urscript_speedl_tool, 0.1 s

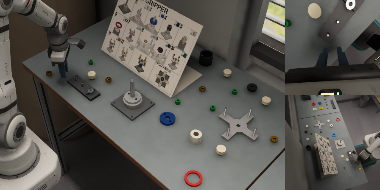R -310 1002 1123, -1 100 -1, -6 -1 -100, 25. Base. Camera 1068, 0 71 70, 100 0 0

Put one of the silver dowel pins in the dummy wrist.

speedl(in_tool([0.000, 0.000, 0.000, 0.00, 0.00, 0.00]), a=5)
rq_move(196)
set_base([0.000, 0.000, 0.00])
